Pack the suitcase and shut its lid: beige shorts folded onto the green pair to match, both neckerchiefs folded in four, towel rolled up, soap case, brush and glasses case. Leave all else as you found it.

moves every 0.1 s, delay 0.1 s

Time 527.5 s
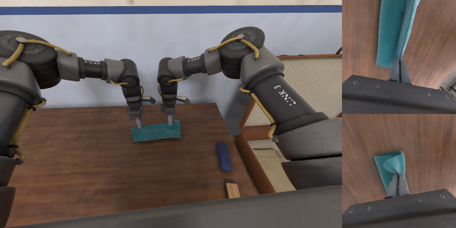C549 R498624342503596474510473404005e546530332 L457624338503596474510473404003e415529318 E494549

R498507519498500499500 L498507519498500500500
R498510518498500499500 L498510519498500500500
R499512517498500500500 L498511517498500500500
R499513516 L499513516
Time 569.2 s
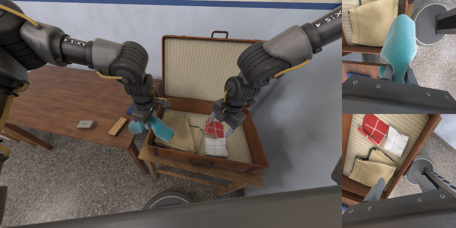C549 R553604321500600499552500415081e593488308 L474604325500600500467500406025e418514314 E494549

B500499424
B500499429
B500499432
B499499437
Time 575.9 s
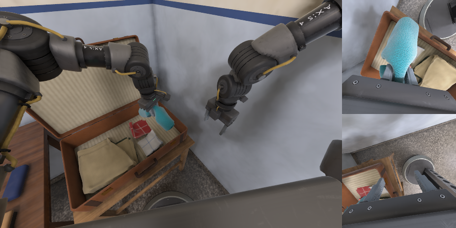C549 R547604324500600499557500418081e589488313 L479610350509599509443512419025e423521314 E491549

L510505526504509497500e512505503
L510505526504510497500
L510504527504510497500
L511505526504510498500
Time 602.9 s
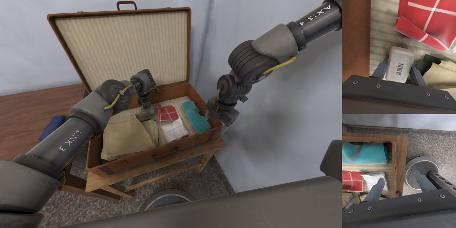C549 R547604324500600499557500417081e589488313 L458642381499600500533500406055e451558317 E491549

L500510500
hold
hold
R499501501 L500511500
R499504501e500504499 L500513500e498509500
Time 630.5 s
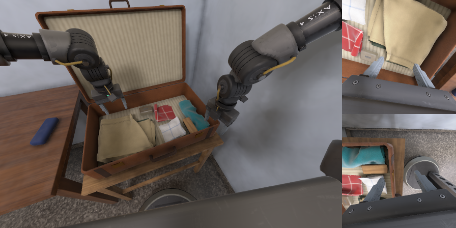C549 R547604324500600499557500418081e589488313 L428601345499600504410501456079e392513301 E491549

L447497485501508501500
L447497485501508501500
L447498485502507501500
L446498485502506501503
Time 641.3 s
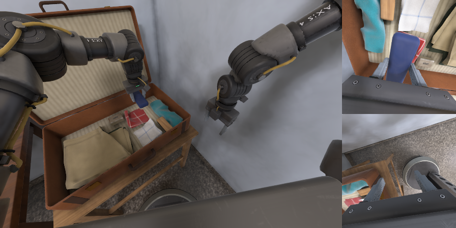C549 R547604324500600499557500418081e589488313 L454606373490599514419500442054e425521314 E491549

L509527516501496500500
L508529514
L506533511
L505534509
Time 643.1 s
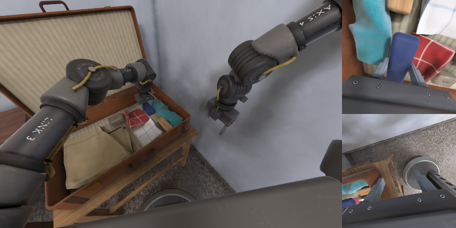C549 R548604324500600499557500418081e589488313 L458633381489598514421500438054e441544319 E491549

L500511500
L501511500
L502512499
L504509500
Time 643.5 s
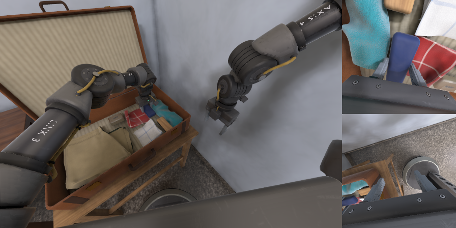C549 R548604324500600499557500418081e589488313 L458638381489598514421500438054e441548319 E491549

L506507501
L509505502
L510504503
L511503503
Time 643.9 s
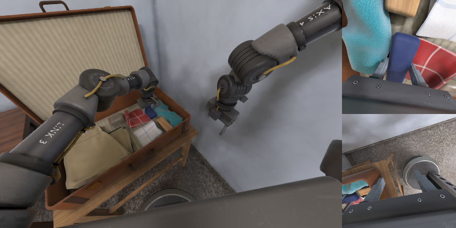C549 R548604324500600499557500418081e589488313 L460641382489598514421500438054e445551318 E491549

L511502503
L509501502
L507500502
L503500501
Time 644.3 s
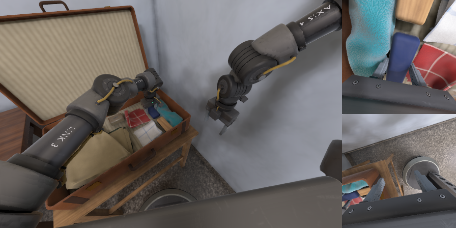C549 R548604324500600499557500418081e589488313 L465642383489598514421500438054e452555317 E491549

L502502500
L499502500
L500502500
hold
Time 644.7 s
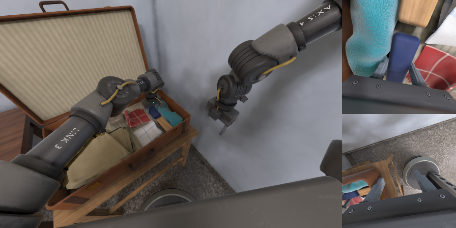C549 R548604324500600499557500418081e589488313 L465642383489598514421500438054e454556317 E491549

L500501500e504506499
Le503505499
hold
hold
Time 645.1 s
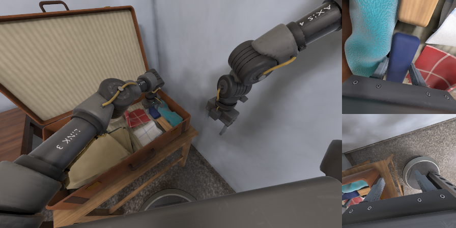C549 R547604324500600499557500418081e589488313 L465643383489598514421500438054e454557317 E491549

hold
L500500500500500500510
hold
L500500500500500500512
hold
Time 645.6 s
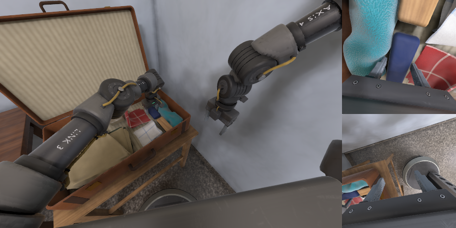C549 R548604324500600499557500418081e589488313 L465643383489598514421500438066e454557316 E491549

L500498499
L501493498
L501487498
L501479496
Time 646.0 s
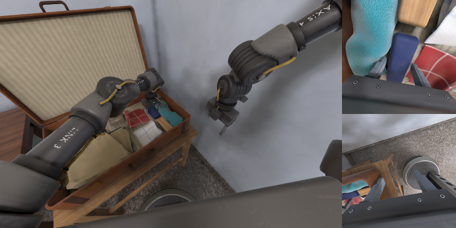C549 R548604324500600499557500418081e589488313 L466641383489598514421500438066e453556317 E491549

L501472496500500500503
L499469495
L496470495499500500504
L493470494
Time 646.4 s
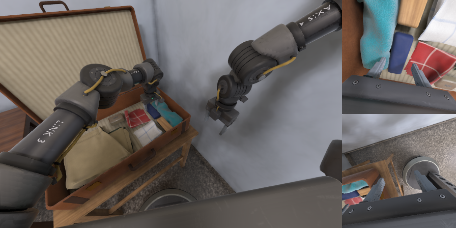C549 R547604324500600499557500418081e589488313 L466630381489598514421500438070e448547318 E491549

L493470494
L491471494500500500500
L489472494
L487473496e484476497
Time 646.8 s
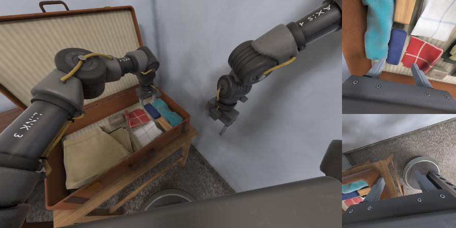C549 R547604324500600499557500418081e589488313 L462618379489598514421500438070e441537318 E491549

L484473499e488472495
L483474500
L481475501
L483480502
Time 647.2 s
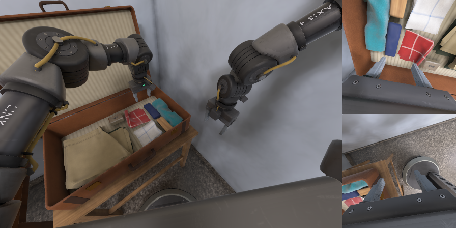C549 R547604324500600499557500418081e589488313 L456607378489598514421500438070e435527316 E491549

L486485502
L492492501
hold
L500500500
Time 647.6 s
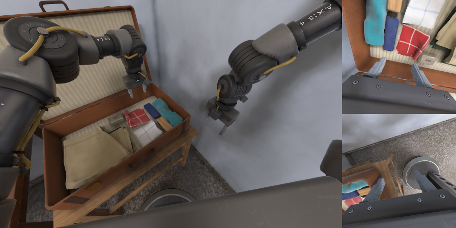C549 R548604324500600499557500417081e589488313 L451602379489598514421500438070e432523315 E491549

hold
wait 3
L500501499
hold
hold
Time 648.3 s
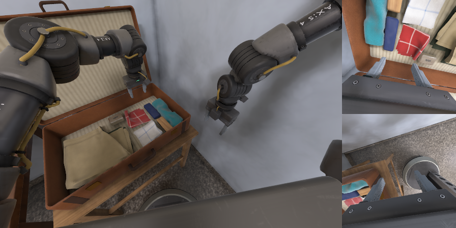C549 R548604324500600499557500418081e589488313 L451602379489598514421500438070e432523315 E491549

hold
L497502494501500501497
L493505487502500502493
L488508480504500502500
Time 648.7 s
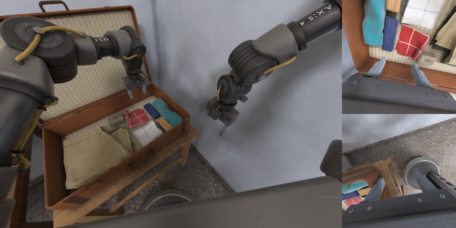C549 R547604324500600499557500418081e589488313 L450603377488598514421500438070e430523315 E491549

L484511476505500503492e465493494
L482513474505500503500e467494493
L481514475504500504495
L481515477504500504500
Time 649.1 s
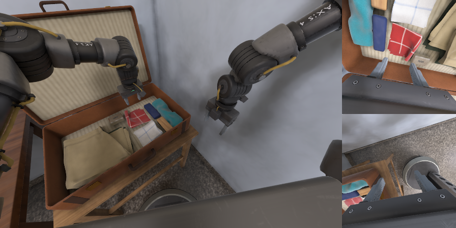C549 R548604324500600499557500418081e589488313 L444608368484596521421501438055e417520313 E491549

L480517479505500504496
L480518481505500504500
L480518483505500504496
L478518484505500504500
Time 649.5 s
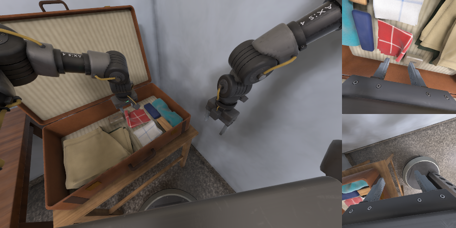C549 R548604324500600499557500418081e589488313 L437615360479594528421500438047e408522311 E491549

L475520485505500504497
L473521488504500504500
L472522490504500504497
L476523494505500504500
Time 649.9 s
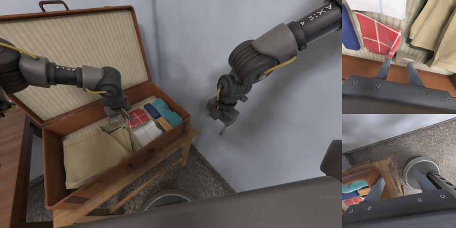C549 R548604324500600499557500418081e589488313 L426623354473590534421500438041e400526309 E491549

L479525497505500504500e491516500
L486528501e498518503
L491528504502500502500
L496525504
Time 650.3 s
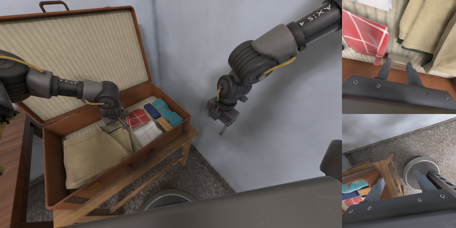C549 R548604324500600499557500418081e589488313 L419634353470587539421500438041e396533309 E491549

L498519503e497520501
L498511503e494517499
L496504504e491513497
L494501507e493505497
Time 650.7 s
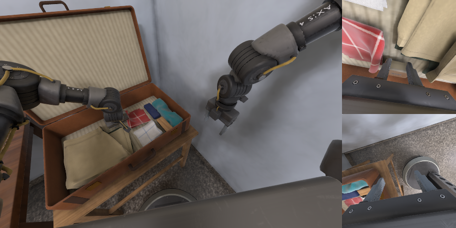C549 R548604324500600499557500418081e589488313 L418640355469586539421500438041e396541310 E491549

L492501509
L492502510
L493501510
L492501510
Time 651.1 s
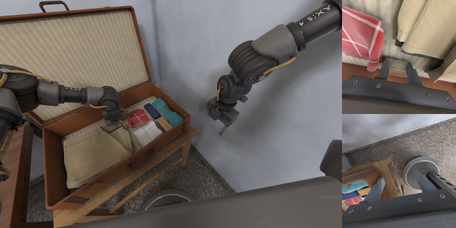C549 R548604324500600499557500418081e589488313 L415641358469587539421500438041e394543309 E491549

L492500510
L493500510
L493500510
L494500508
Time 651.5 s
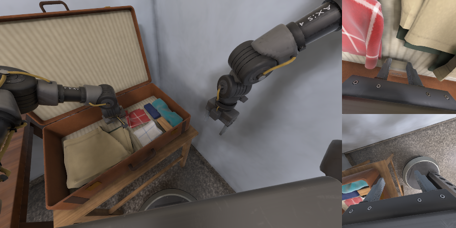C549 R548604324500600499557500418081e589488313 L412641362469587539421500438041e393544309 E491549

L495500506
hold
hold
hold
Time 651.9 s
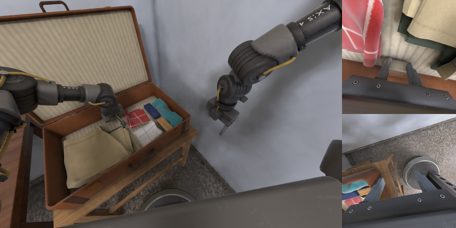C549 R548604324500600499557500418081e589488313 L410641364469587539421500438041e392544309 E491549

L503496497
L506492494500500500496
L510486493498500499500
L512481495497499498495
L513477499495499498500
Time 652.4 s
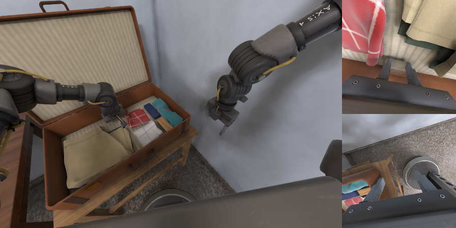C549 R548604324500600499557500418081e589488313 L412638362469587539421500438037e393542309 E491549

L515476501493499498495
L516478505493499498500
L517483507493498498496
L516490509492498498500
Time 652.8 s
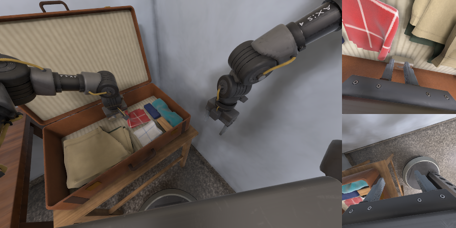C549 R548604324500600499557500418081e589488313 L418629363472591531422497438027e396536310 E491549

L516497510492499497496
L517501512492499497500
L518503514493499498496
L520505515493499498500
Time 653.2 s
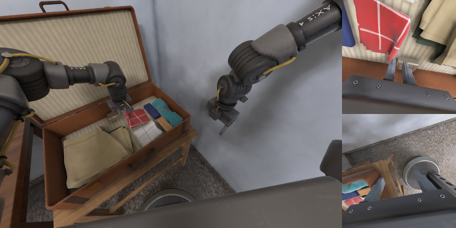C549 R548604324500600499557500418081e589488313 L425627367475595520423493436019e405535313 E491549

L520506515493499498500
L518507512494500498500
L514506510496500499500
hold
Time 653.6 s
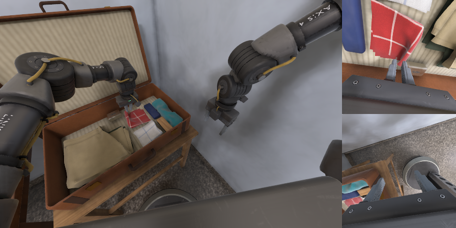C549 R547604324500600499557500418081e589488313 L432629373477597511424489437015e419540317 E491549

L503501502
L500500500500500500500
L500500500
hold
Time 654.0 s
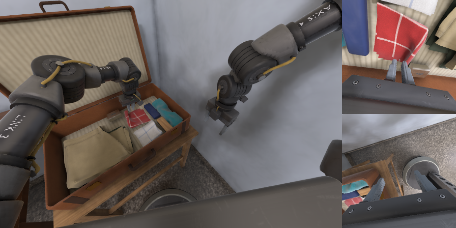C549 R548604324500600499557500418081e589488313 L435630374478597509424488437015e424541318 E491549

hold
L500502501
L500506502
L501510503
L502513504
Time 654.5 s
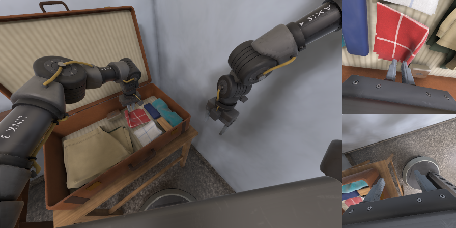C549 R548604324500600499557500418081e589488313 L435631374478597509424488437015e424542318 E491549

L502514503
L502514502
L501514501
L500515500
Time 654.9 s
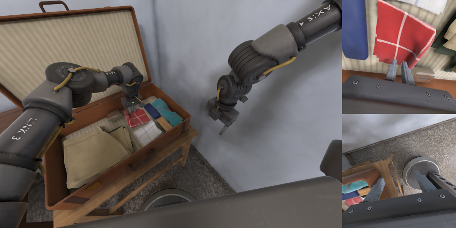C549 R548604324500600499557500418081e589488313 L435637376478597509424488437015e427547319 E491549

L500515500
L500514500
L500511500
L500508500
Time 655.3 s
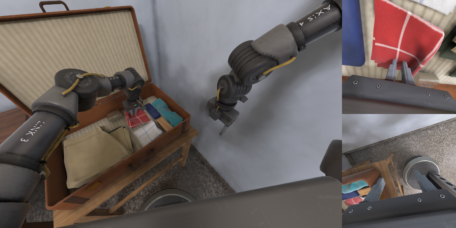C549 R548604324500600499557500418081e589488313 L435643376478597508424488437015e429551319 E491549

hold
hold
hold
hold
L499503499500500500506
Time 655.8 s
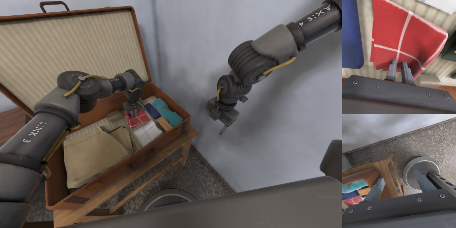C549 R547604324500600499557500418081e589489313 L435644376478597509424488437014e429552319 E491549

L498503498500500500512
L497503497
L497503497499500500506
L496503497
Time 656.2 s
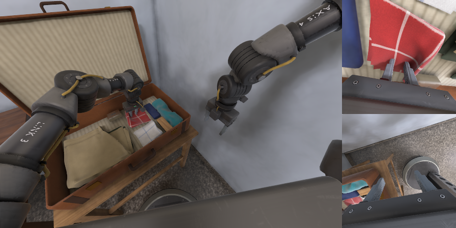C549 R547604324500600499557500418081e589489313 L435644376478597510424489436026e427552319 E491549

L496503497499500500507
L496503496
L496503496499500500506
L496503496
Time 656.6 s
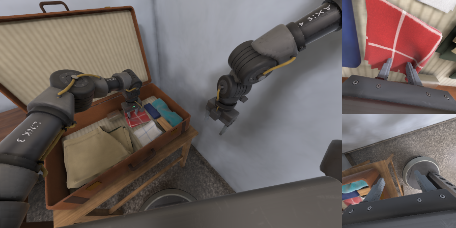C549 R547604324500600499557500418081e589489313 L434644375478597509424489437039e425551319 E491549

L496503497500500500506
L496503496
L496503497500500500506
L496502497
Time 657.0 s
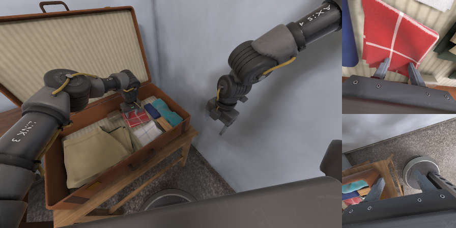C549 R547604324500600499557500418081e589489313 L432644374479597510423490436051e422551318 E491549

L496503497499500500506e498497501
L496502496
L496503496500500500506
L496502496
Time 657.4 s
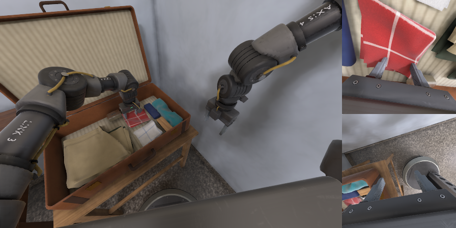C549 R547604324500600499557500418081e589488313 L431643373479597510423490436062e420549318 E491549

L497502497499500500506
L496502497
L497502497500501500506
L496502496
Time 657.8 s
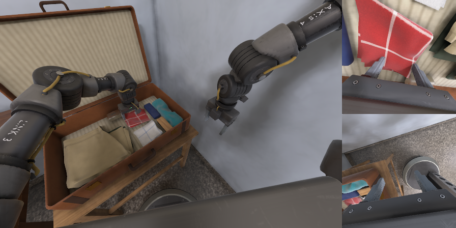C549 R547604324500600499557500417081e589488313 L430643372480597510423491436074e417548317 E491549

L496503497500500500506
L496502497
L497502497
L497502498
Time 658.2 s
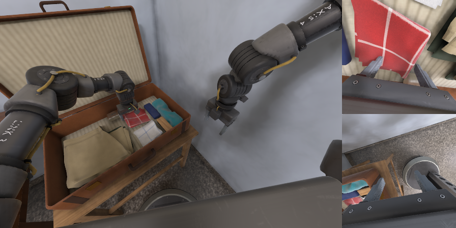C549 R548604324500600499557500418081e589488313 L429643371481597512423492437086e414548317 E491549

hold
hold
hold
L497496498499500501505
L496489496499500501506
